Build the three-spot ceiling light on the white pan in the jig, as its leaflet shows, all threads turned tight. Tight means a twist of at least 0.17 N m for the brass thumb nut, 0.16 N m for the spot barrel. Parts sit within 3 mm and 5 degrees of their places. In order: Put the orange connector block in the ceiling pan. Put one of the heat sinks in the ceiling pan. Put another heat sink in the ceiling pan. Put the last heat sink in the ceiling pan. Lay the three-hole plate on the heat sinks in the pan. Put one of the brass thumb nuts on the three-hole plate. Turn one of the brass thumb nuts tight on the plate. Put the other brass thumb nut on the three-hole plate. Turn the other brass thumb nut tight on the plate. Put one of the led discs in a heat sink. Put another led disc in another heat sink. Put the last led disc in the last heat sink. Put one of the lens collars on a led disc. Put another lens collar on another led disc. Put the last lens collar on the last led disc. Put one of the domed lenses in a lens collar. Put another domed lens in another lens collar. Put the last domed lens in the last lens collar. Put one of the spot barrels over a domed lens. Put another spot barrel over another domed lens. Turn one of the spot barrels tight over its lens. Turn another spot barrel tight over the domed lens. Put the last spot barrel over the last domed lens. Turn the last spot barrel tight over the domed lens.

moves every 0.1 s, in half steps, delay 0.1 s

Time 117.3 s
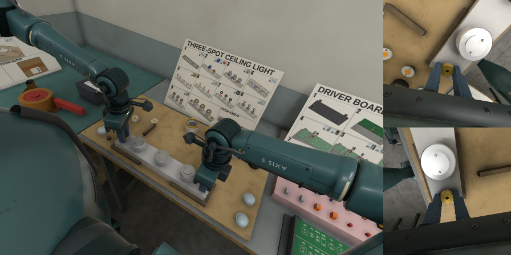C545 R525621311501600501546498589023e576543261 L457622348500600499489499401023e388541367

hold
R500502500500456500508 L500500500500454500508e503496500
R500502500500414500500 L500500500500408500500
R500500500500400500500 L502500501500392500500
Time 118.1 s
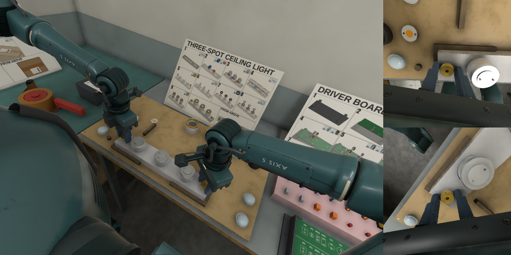C545 R525621311500600501450499587031e576542261 L457622348500600499582500443031e389540367

R500500500500398500500e499494502 L500500500500392500500e498498499
R500500500501400498500 L500500500500392500500
R499498502501398498500 L500500500500390500500
R500500500500398500500 L500500500500390500500e500500500
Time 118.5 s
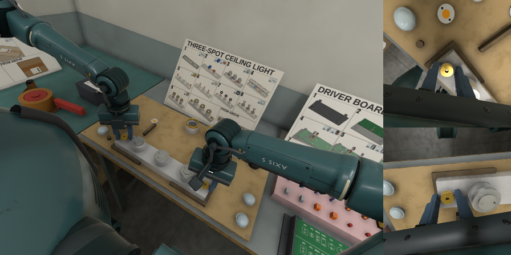C545 R525621311501600501404501527031e576542261 L457622348500600499597500522031e388541367

R500500500500398500500 L500502500500390500500
R502500501500400500500e499494502 L500500500500392500500
R500500500500398500500 L500500500500390500500
R500500500500398500500 L500500500500392500500
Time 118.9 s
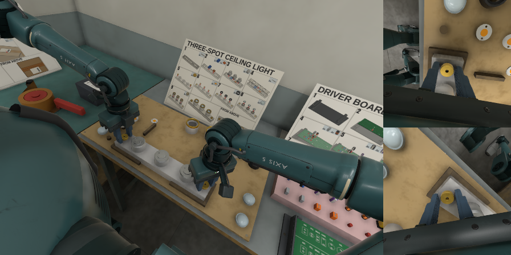C545 R525621311501600501413501451031e576541261 L457622348500600499548501587031e388542367

R500500500500400500500e499496502 L500500500500392500500e498500499
R500500500500400500500 L500500500500392500500
R500500500500398500500 L500500500500390500500
R500500500500398500500e499496502 L500500500500390500500e500500500
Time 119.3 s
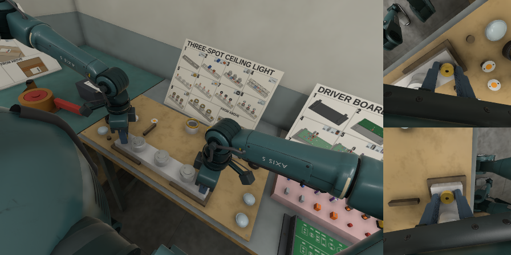C545 R525621311500600501472501404031e576541261 L457622348500600499468501595031e388542367

R500500500500398500500 L500500500500390500500
R500500500500398500500 L500500500500390500500
R500500500500400500500e499496502 L500500500500392500500
R500500500500400500500 L500500500500392500500
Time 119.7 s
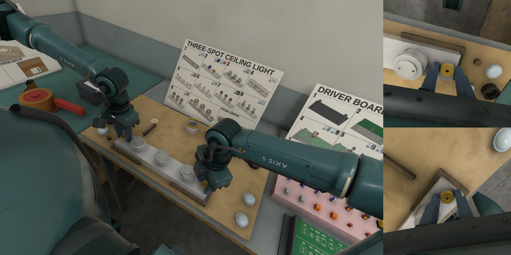C545 R525621311500600501547501412031e576541261 L457622348500600499408501539031e387543367

R500500500500400500500 L500500500500392500500e503498500
R500500500500398500500 L500500500499390502500
R500500500501412498469e499494502 L500500500499392502500
R500500500500484500500 L500502500500392500500
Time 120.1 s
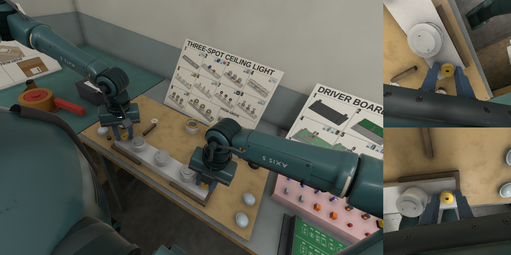C545 R525621311500600501595500468031e575540262 L457622348500600499409499459031e387543367

R500500500500562500500 L500500500500406500490
R500500500500596500500 L500500500500484500500
R500500500500604500500e500500500 L500500500500564500500e503492500
R500500500500604500500 L500500500500602500500
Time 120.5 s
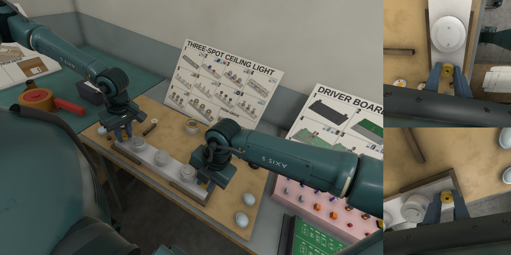C545 R525621311501600501573500432023e576540262 L457622348500600499428499430024e387544367

R500500500500602500500 L500500500500610500500
R500500500500602500500e500500500 L500500500500610500497e503496500
R500500500500602500500 L500500500500608500500
R500500500500602500500 L500500500500608500500
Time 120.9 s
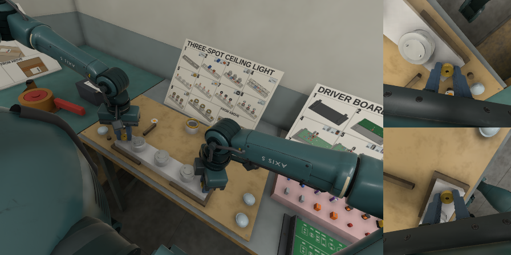C545 R525621311501600501503501400023e575541262 L457622348500600499400500506023e388543367

R500500500500602500500e501500498 L500500500500610500500e502496501
R500500500500602500500 L500500500500610500500
R500500500502602501500 L500500500500610500500
R500500500502602501500e500500497 L500500500500610500500e500496500
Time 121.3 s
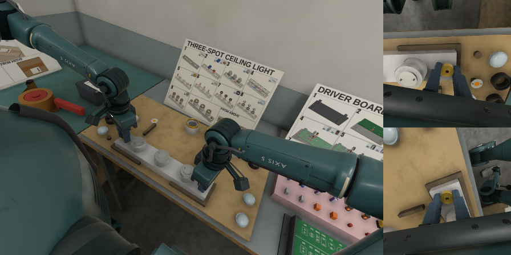C545 R525621311501600501432501427023e576541262 L457622348500600499437500578023e388543367

R500500500500602500500 L500500500500608500500
R500500500500604500500 L500500500500610500500
R500500500500602500500 L500500500500610500500e500494500
R500500500500602500500 L500500500500608500500
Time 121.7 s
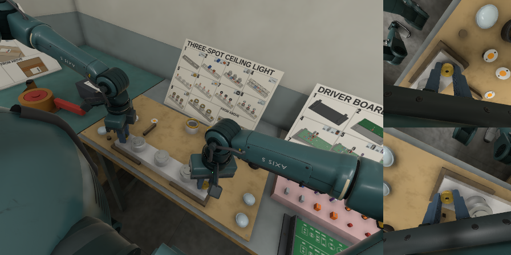C545 R525621311501600501400501497023e576542261 L457622348500600499516501599023e388542367

R500500500500598500500e499498502 L500500500500608500500
R500498500500576500500 L500500500500610500500
R500498500500550500500 L500502500500610500500e503494500
R500498500500540500500 L500502500500610500500
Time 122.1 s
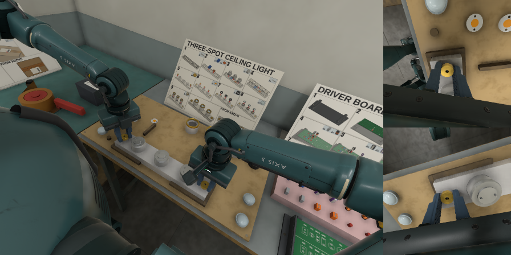C545 R525621311501600501418500557023e576542261 L457623348500600499584500554023e388542367

R500498500500538500500 L500502500500608500500
R500498500500538500500 L500502500500610500500
R500498500500538500500 L500502500500610500500e503494500
R500498500502538501500 L500502500500610500500
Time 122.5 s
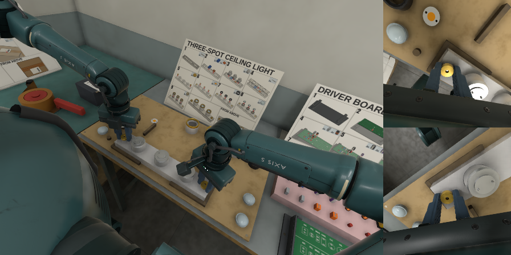C545 R525621311501600501438500578023e576542261 L457623348500600499597500475023e388541367

R500498500502538501500 L500502500500610500500
R500498500500538500500 L500502500500608500500
R500500500499538502500e499496502 L500502500500610500500e506496499
R500500500499538502500 L500502500500610500500
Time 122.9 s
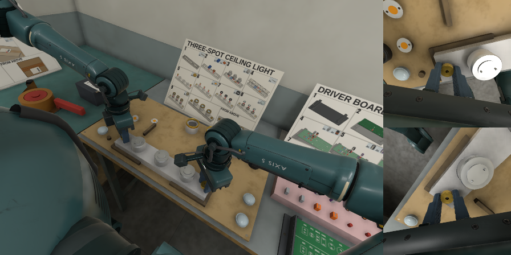C545 R525621311501600502464499593023e576543261 L457623348500600499546499411023e388541367

R500500500500538500500 L500502500500602500500
R500500500500538500500 L500502500500562500500
R500500500500538500500 L500502500500522500500
R500500500500538500500
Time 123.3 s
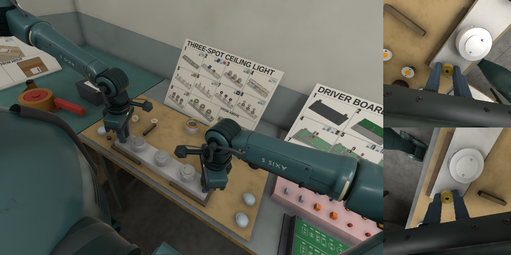C545 R525621311501600501492499600022e576543261 L457623348500600499488499401023e388540367

R500500500500538500500
R500500500500530500500
R500500500500518500500
R500500500500514500500
